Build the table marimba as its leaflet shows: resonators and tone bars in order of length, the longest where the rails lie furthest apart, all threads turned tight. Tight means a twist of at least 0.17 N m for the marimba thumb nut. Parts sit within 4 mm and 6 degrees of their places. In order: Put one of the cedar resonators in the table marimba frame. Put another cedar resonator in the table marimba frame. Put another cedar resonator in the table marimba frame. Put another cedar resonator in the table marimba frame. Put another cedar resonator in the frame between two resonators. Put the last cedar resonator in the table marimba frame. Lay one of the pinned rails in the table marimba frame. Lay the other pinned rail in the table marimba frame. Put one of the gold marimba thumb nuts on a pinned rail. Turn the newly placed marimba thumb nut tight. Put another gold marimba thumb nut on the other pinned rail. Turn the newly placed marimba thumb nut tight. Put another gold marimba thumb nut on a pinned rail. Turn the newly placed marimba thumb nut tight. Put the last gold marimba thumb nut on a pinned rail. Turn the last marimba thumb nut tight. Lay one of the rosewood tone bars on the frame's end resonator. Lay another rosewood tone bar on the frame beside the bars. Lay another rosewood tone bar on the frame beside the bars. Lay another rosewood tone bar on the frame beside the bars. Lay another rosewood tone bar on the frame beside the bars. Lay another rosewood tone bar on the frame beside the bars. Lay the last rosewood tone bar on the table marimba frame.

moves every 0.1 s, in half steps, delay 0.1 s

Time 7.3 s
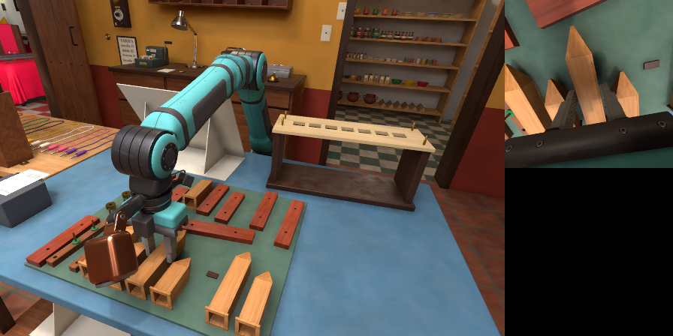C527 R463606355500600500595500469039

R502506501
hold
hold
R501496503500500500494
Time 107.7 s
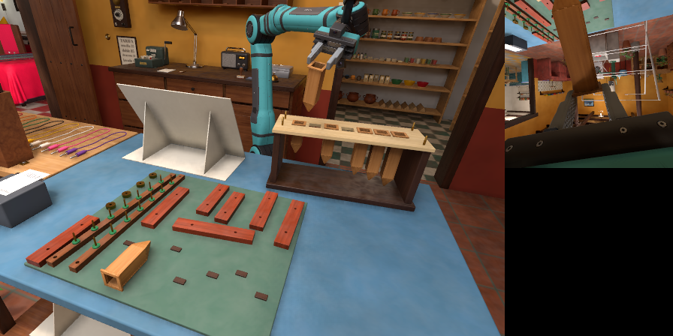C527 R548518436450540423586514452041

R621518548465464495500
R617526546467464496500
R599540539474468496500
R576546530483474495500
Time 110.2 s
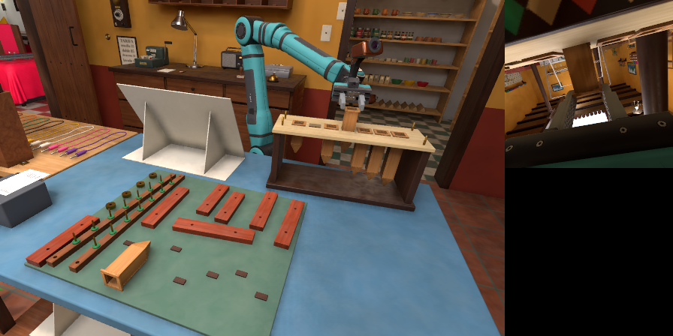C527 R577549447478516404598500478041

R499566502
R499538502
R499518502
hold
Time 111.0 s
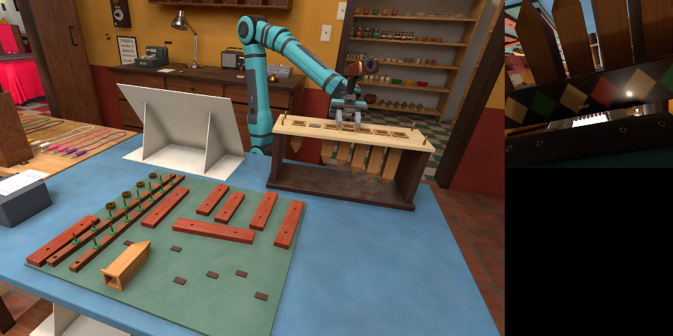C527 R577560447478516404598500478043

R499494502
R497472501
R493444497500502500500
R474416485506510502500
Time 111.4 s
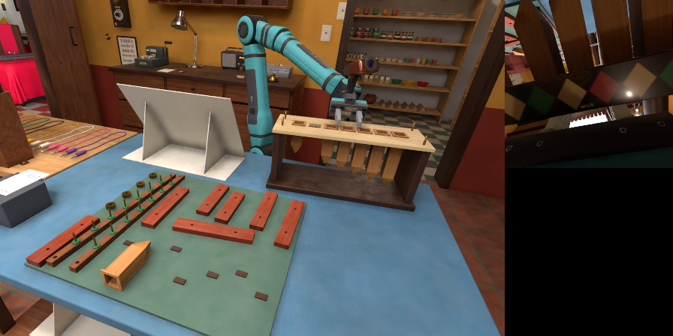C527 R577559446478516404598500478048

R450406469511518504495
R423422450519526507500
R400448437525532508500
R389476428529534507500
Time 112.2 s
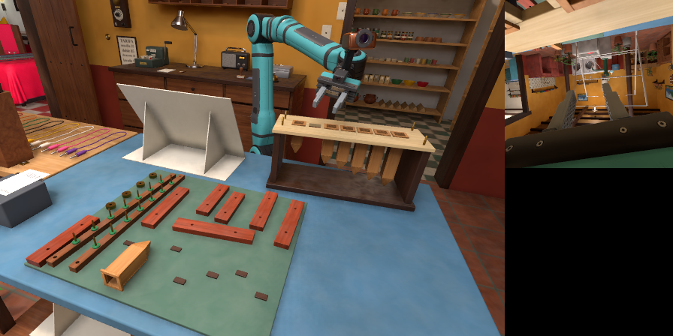C527 R550544428451537421587514453043

R384530424539528500500
R385534427539526498500
R385538427538522496500
R387542427540520492500
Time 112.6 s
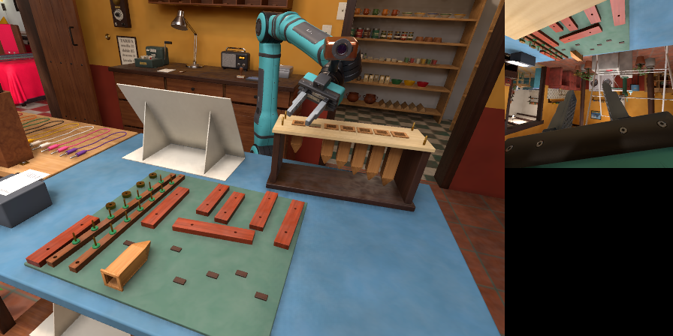C527 R532549416441553439579525445043

R389546428539516489500
R390550429537514487500
R392552430536512486500
R392554431534510483500
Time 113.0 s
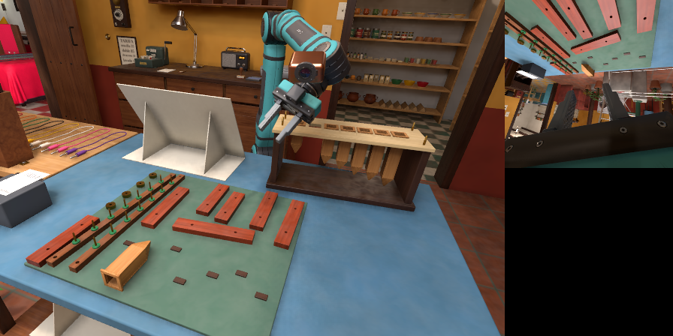C527 R514557404440568457576533444043

R394554430531508480500
R396556431530504479500
R399556430528502479500
R399558428525498475500
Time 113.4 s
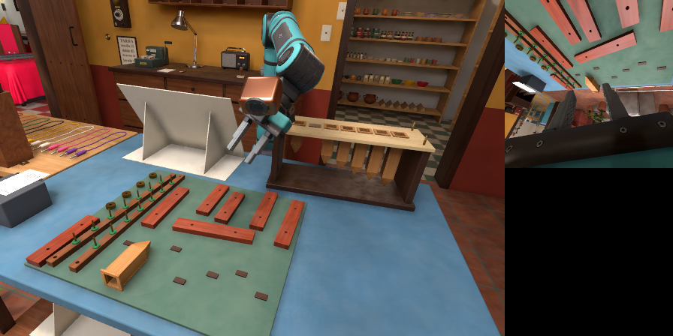C527 R497566392447581474578534447043

R399558428523498475500
R402558427519494473500
R405558426517494472500
R405558426514490471500
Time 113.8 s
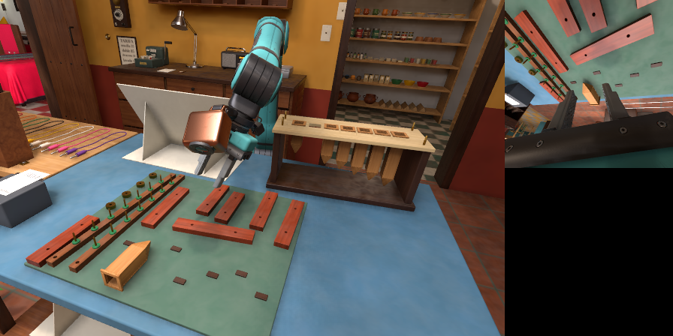C527 R481576380460590484583529453043

R405556424512490470500
R403556423508488469500
R405556424505486470500
R405560424501484470500
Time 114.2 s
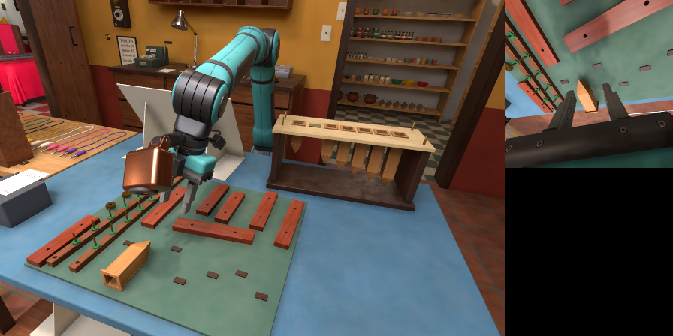C527 R465586368477597489590517460043

R410562428498484471500
R427564441498486478500
R446562457498490484500
R471544476497494490500
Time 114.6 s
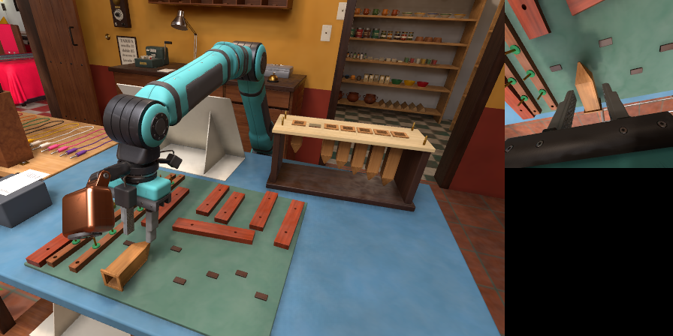C527 R451597357493599488595503468043

hold
hold
R502498501
hold
hold
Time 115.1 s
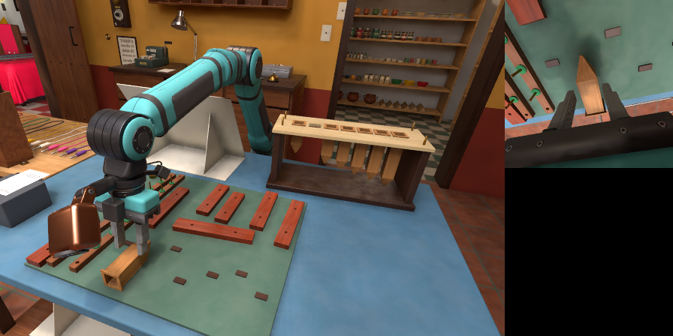C527 R448601354496599487595500469043

hold
hold
R504496501
R506496502
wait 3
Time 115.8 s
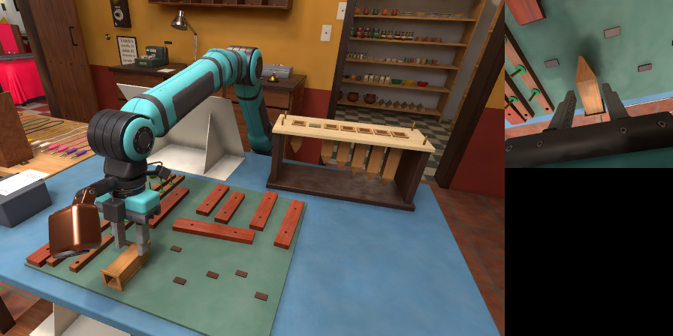C527 R448601354496599487595500469043

R501504503
R501514503
R499524502
R499532502
R502528501
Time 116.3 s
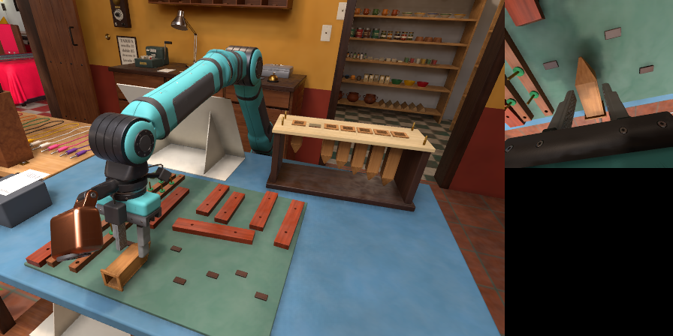C527 R448603354496599487595500469043

R501522503
R504512501
hold
R502500501
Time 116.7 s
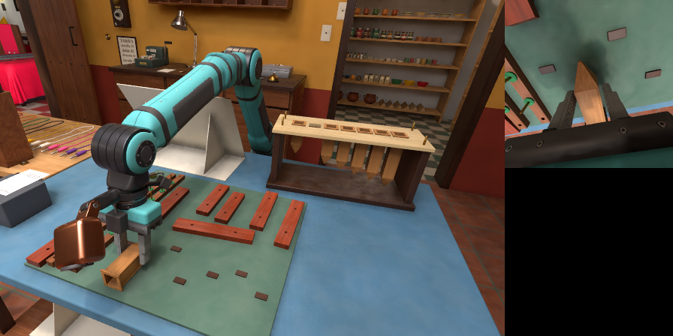C527 R448608354496599487595500469043

hold
R501498503500500500494
R501496503
R501496503500500500494
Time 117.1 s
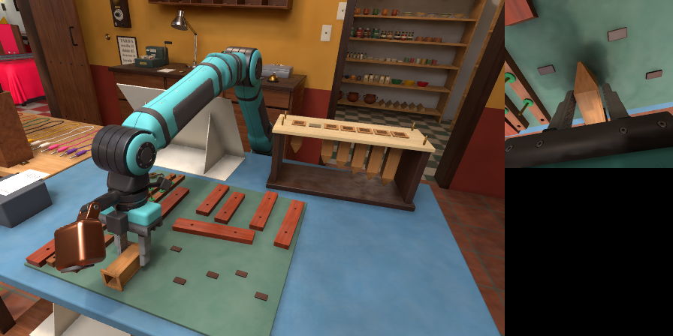C527 R448608354496599487595500469038

hold
R502496501499500502494
hold
hold
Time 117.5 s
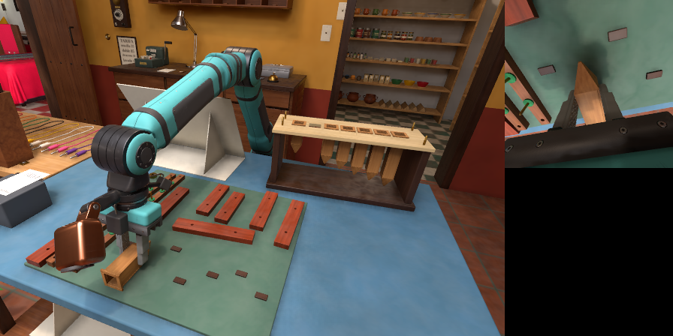C527 R448608354496599487595500469033

hold
R506470507
R516444515
R537420536
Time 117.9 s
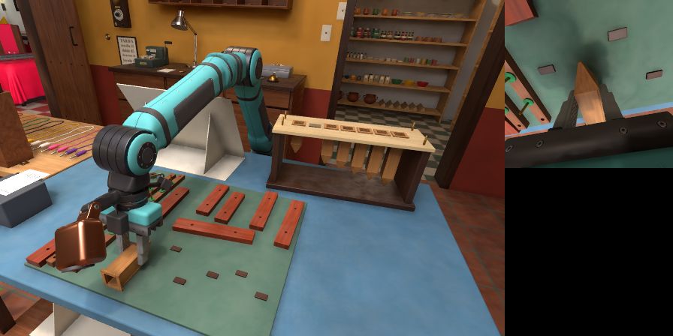C527 R448608354495599487595500469033

R559412558498498499500
R579414578
R588420588
R593428592500498500500
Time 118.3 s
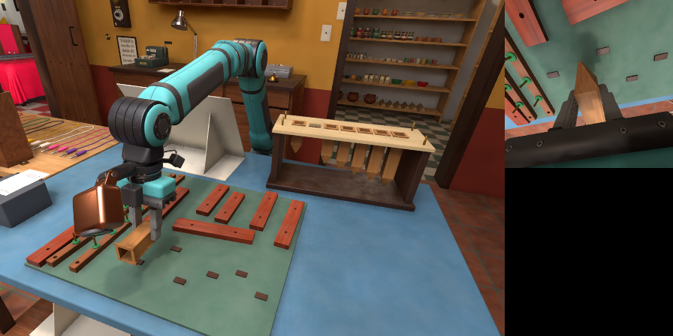C527 R456595362496599486595500470033

R594432593500496500500
R594434593
R594434595
R596434594500498500500
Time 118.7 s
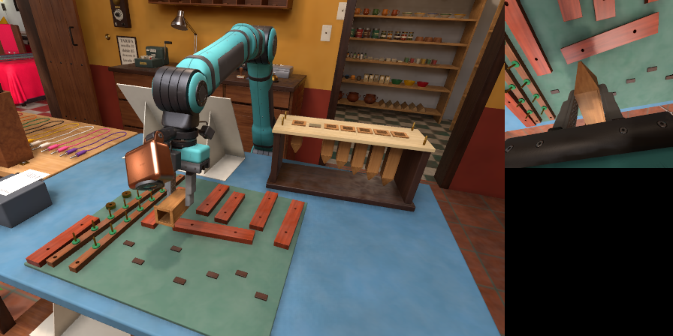C527 R471584376496599485596500471033

R596434594499498502500
R596434594
R596434594500498500500
R598438595500496500500
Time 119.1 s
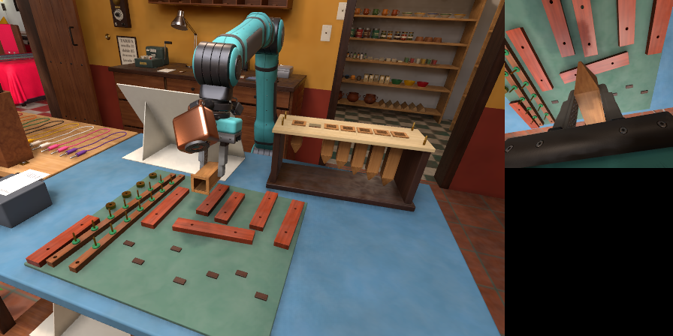C527 R486574391495599485596501472033

R599440593
R601442593498496499500
R601444593
R600448595498498499500
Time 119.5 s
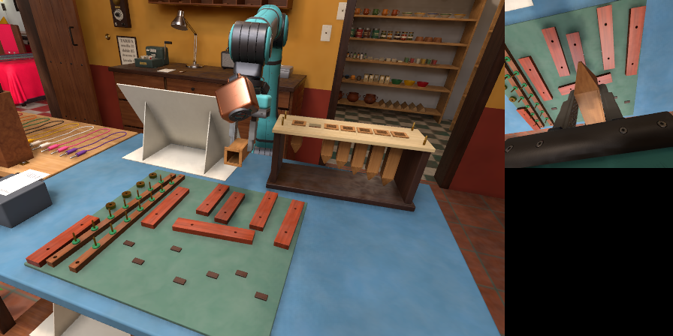C527 R502564406495599484597501474033

R599452597
R600458600500498500500
R600460602
R602466602498496499500
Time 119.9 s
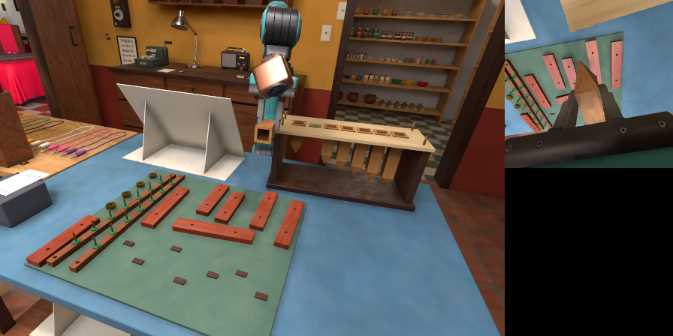C527 R519556421495598483597501475033

R601470604
R600478606
R600486606498498499500
R600496606
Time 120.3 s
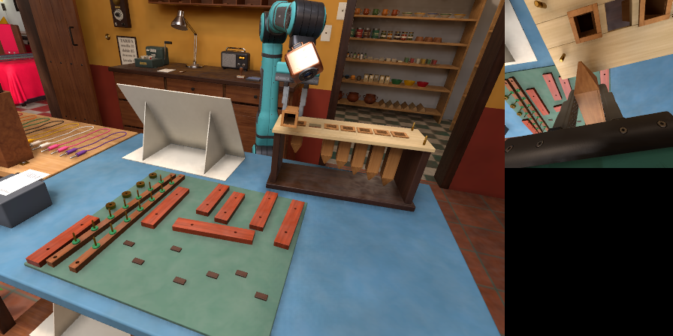C527 R535552438495598482597501477033

R598506601498496499500
R583524584
R561536563
R535534537
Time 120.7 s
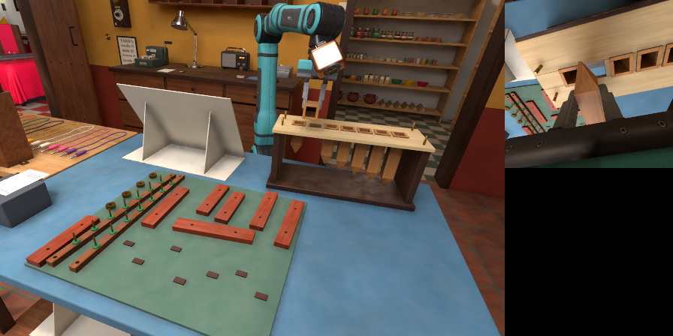C527 R551552454495598481598501478033

hold
hold
R501500503
hold
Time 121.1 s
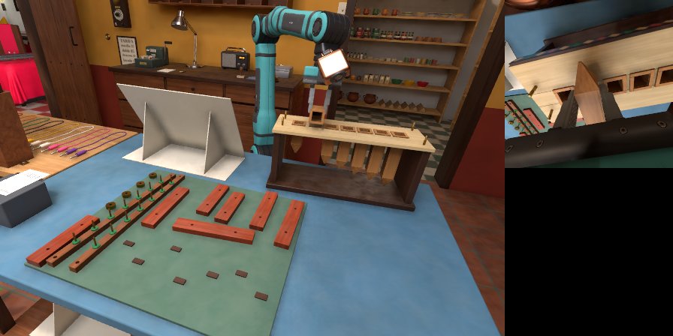C527 R555557458495598481598501478033

hold
hold
hold
R497500501
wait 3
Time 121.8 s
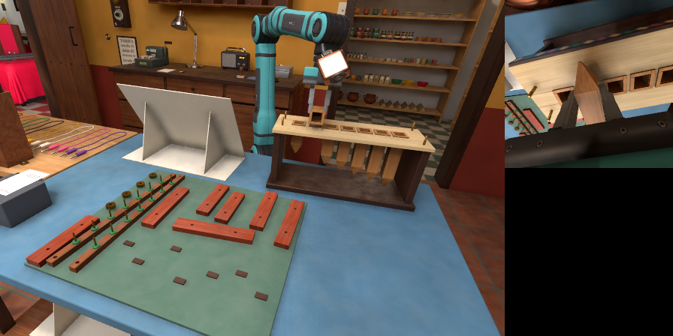C527 R555557458495598481598500478033

R497506501
R497514503
R497520501
R499518502
R499512502
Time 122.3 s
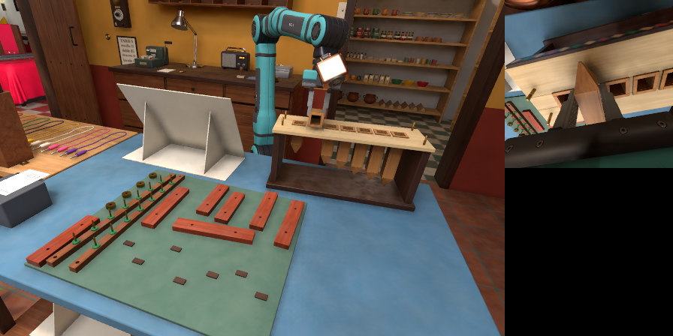C527 R555559458495598481598501478033

R499506502
R499502502
hold
hold
R501500503500500500518
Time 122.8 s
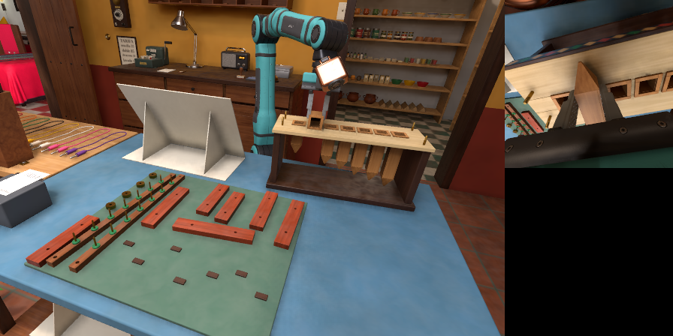C527 R555561458495598481598500478033

hold
hold
R499498502
R498496499501500498500
R494496483510500497500
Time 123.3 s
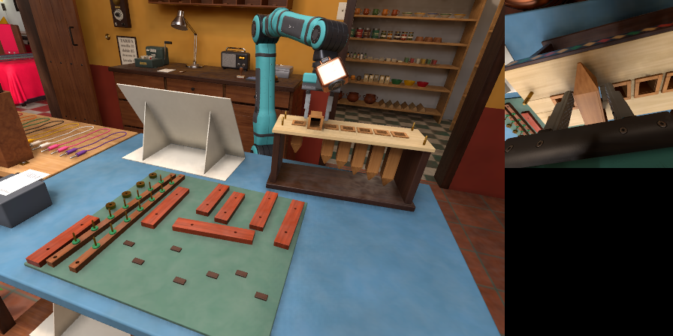C527 R555561458495598481598501478051

R491494464519500495500
R488494448526500493500
R486494443531500493500
R488492444531500493500
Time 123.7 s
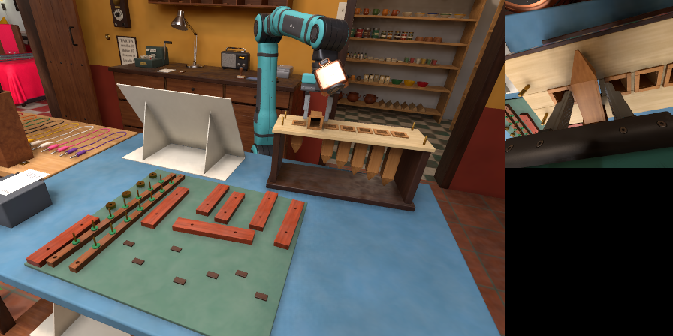C527 R554561453498599489598500478051

R487492445530500495500
R490492455524500494500
R491494468517500496500
R496494483510500497500
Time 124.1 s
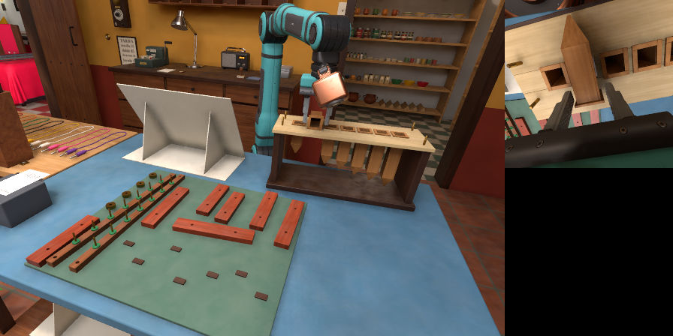C527 R552560444501600506598500478051

hold
hold
hold
R499498502500500500494
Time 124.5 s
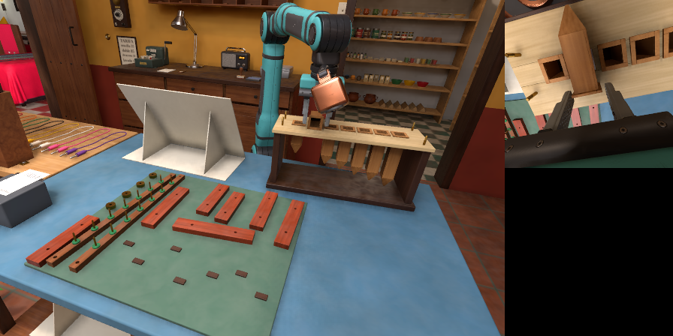C527 R552559442503599510598500478051

hold
R499498502500500500494
hold
R499498502500500500494
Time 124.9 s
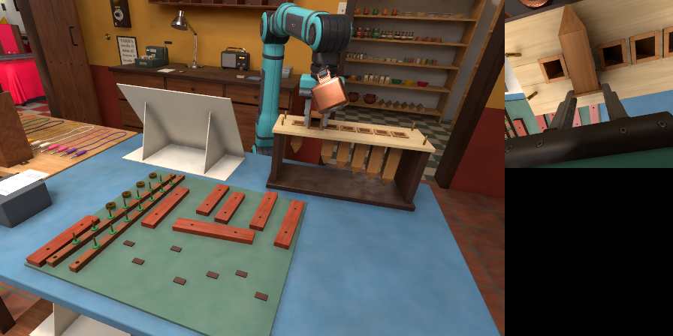C527 R552559442503599510598500478042

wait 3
R499472504497502503500
R499448504493502508500
R498434506483506515500
R497438507476508523500
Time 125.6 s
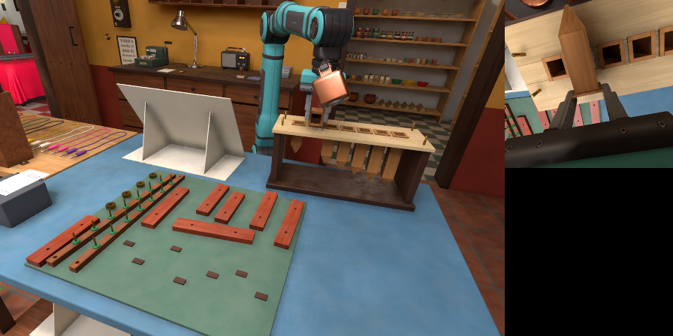C527 R551555442500600508597501477041

R494452509467510528500
R494462509462510530500
R494470509460510530500
R496472509459510527500
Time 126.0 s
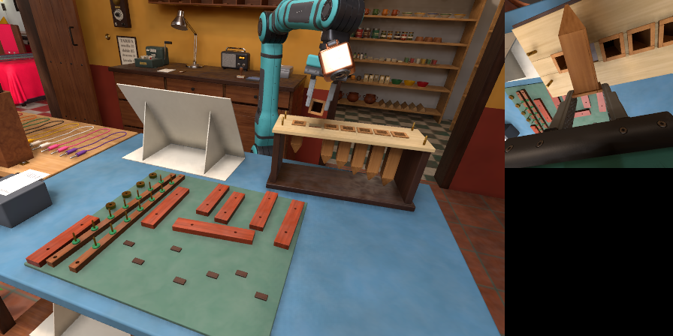C527 R551547443485599491595512471041

R496472509458508524500
R496472509456506524500
R496470509455504521500
R496470509453502520500
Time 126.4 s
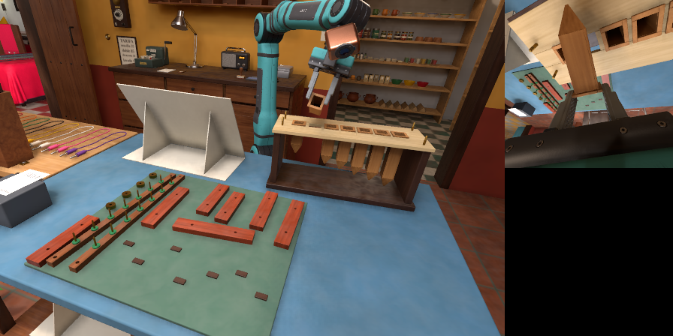C527 R550543444471591470591517463041

R496468509452500518500
R498468510453498516500
R498468510452496513500
R500470511453494511500
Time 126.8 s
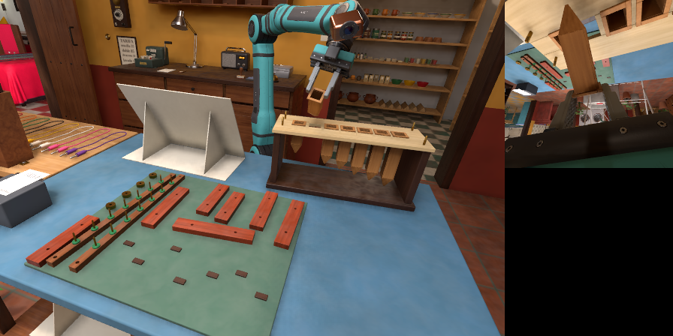C527 R550539445462576448589516458041

R502470512453492511500
R502470512451490509500
R506470513452488507500
R507470516453486505500
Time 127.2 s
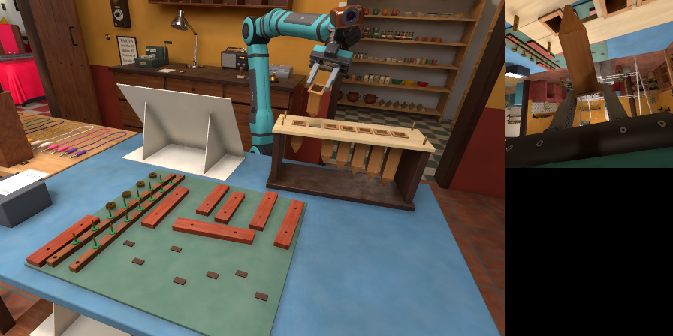C527 R550534446460557428590511458041

R510472517455482506500
R512476520455480504500
R515480521455476504500
R515488523458474503500
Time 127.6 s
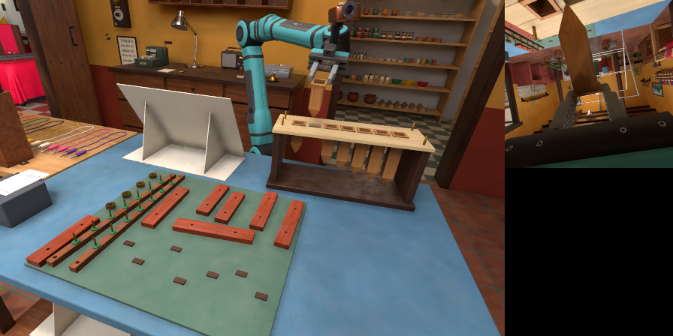C527 R552530449466535413594504465041

R513508520466476504500
R510528517476482501500
R506530511487488501500
hold
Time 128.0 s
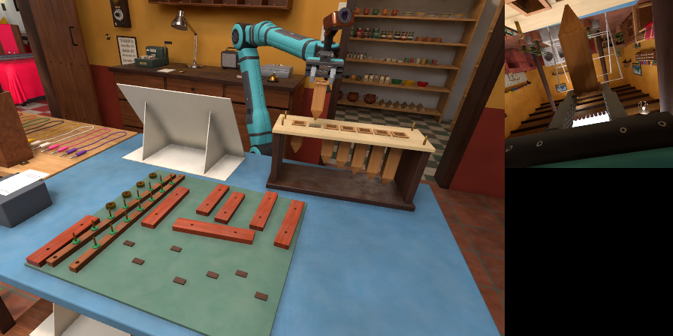C527 R554531452477518404597500477041

hold
hold
hold
R500522500
R500546500
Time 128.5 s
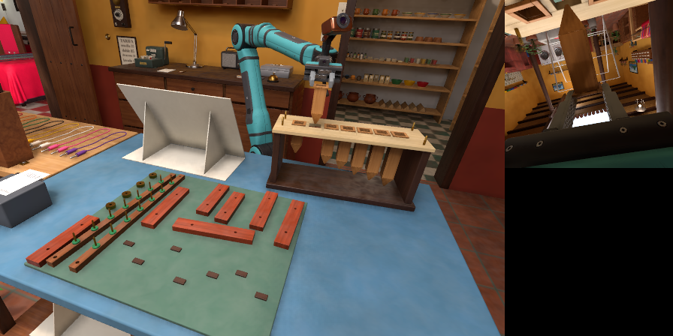C527 R554533452479516404598499479041

R500572500
R500584500
R499594502
R499600502
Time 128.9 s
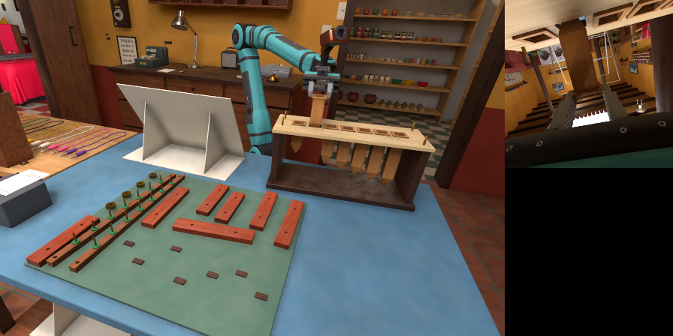C527 R554542452479516404598499479041

R499590502
R500572500
R500544500
R500522500
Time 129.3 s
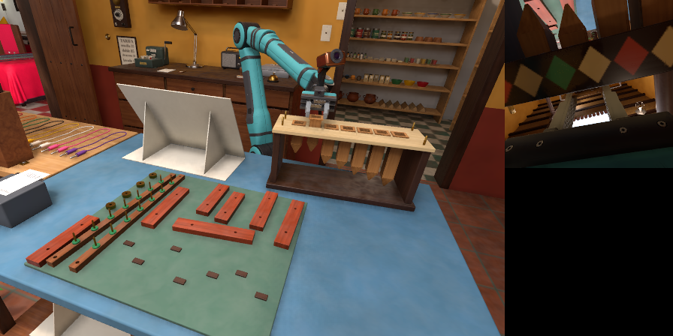C527 R554557452479516404598499479041

hold
hold
hold
R500498500498500499510
R500498500498500499507
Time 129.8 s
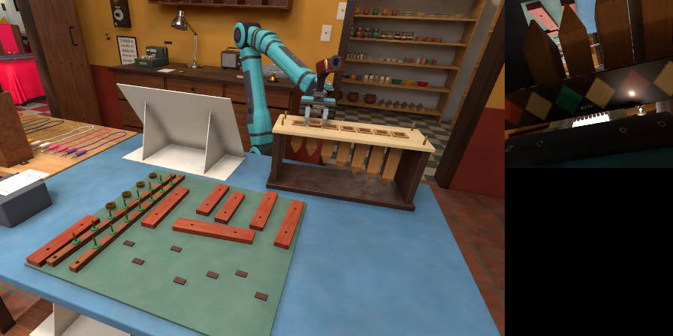C527 R554560452479516404598499478041

hold
hold
hold
hold
